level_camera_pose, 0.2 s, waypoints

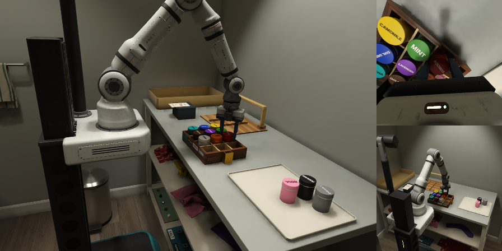R 193 423 1016, 0 100 0, 92 0 -39, 48. Base. Camera 497, 1 36 93, 100 -4 0
R548606504500600500592500461048 B500500500

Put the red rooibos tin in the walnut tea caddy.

R548607504501600500592499461042
